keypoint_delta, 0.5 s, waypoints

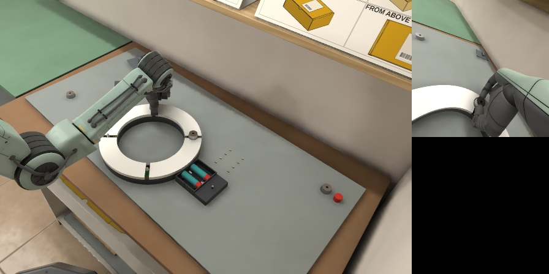R -128 700 800, -1 100 0, -5 0 100, 9, tips 22 36 129, 24 74 131, 8 53 76, -13 50 69. Base. Camera 1510, 4 72 69, 100 -5 0

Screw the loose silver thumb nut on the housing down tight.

R499501497488500514514500489t502510496i502490495m500500500r500502499 B500500500
